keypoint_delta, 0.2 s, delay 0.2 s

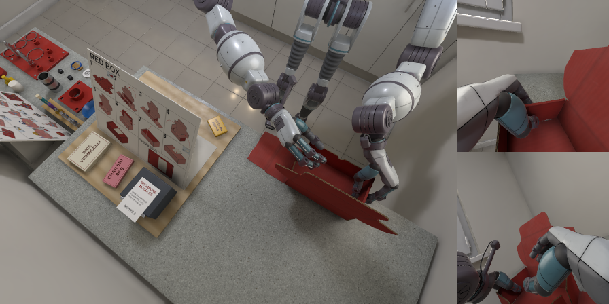R 258 633 252, 81 34 -48, -31 -45 -84, 49, tips 21 23 153, 30 93 154, 6 93 154. L 411 736 137, -34 79 -51, -83 0 55, 3, tips 22 -43 151, 25 -66 153, 5 -67 153. Base. Camera 1620, -2 93 37, 100 2 0

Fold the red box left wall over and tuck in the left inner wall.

R525471474471554523506534517t500500500i500500500m500500500 L499510500503501499496502504t504470487i504521490m501510495 B500500500
